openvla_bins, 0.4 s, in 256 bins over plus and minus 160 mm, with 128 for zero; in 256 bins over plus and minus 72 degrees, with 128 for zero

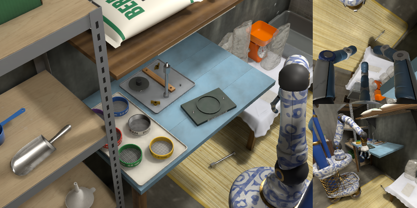R 538 24 1797, -2 67 75, -66 -57 49, 40, tips 0 -28 147, 25 14 146, -24 14 147. Base. Camera 2091, 0 -67 -74

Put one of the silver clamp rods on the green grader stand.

141 134 133 128 139 138 72 128 128 128 128 128 128 128 128 128 128 128 128
